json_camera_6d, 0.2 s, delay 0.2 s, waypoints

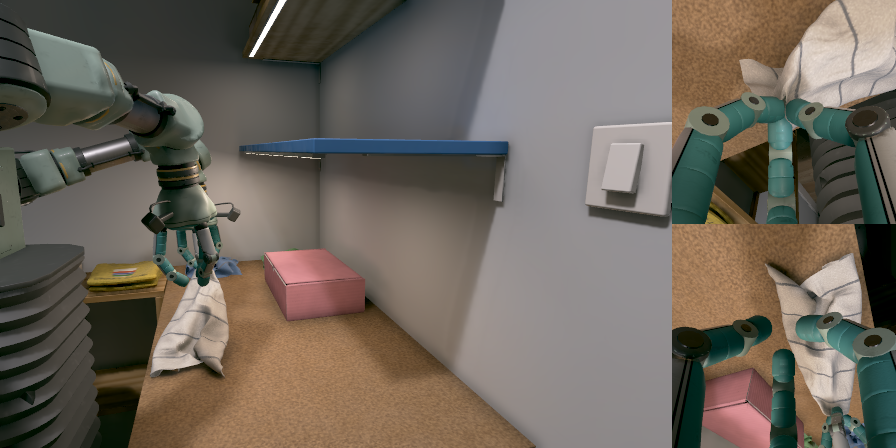R -230 84 685, 6 96 28, -79 -12 60, 21, tips 0 -19 146, 16 9 146, -16 9 146. L -290 94 908, 6 98 20, 32 18 -93, 0, tips 0 10 144, 8 -2 144, -2 -4 142. Base. Camera 385, 1 -99 -17
{"right": {"position": [-0.230, 0.084, 0.685], "rotation": [-0.605, 0.257, -0.754, -0.794, -0.118, 0.597], "gripper": 0.021, "thumb": [0.000, -0.019, 0.146], "index": [0.016, 0.009, 0.146], "middle": [-0.016, 0.009, 0.146]}, "left": {"position": [-0.290, 0.094, 0.908], "rotation": [0.947, -0.121, 0.298, 0.316, 0.176, -0.932], "gripper": 0.000, "thumb": [0.000, 0.010, 0.144], "index": [0.008, -0.002, 0.144], "middle": [-0.002, -0.004, 0.142]}, "base": [0.000, 0.000, 0.000]}

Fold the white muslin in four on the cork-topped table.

{"right": {"position": [-0.226, 0.098, 0.705], "rotation": [-0.549, 0.251, -0.798, -0.834, -0.100, 0.542], "gripper": 0.031, "thumb": [0.000, -0.024, 0.146], "index": [0.021, 0.012, 0.146], "middle": [-0.021, 0.011, 0.146]}, "left": {"position": [-0.298, 0.121, 0.966], "rotation": [0.948, -0.119, 0.297, 0.315, 0.184, -0.931], "gripper": 0.012, "thumb": [0.000, -0.008, 0.133], "index": [-0.015, 0.009, 0.127], "middle": [0.015, 0.008, 0.126]}, "base": [0.000, 0.000, 0.000]}
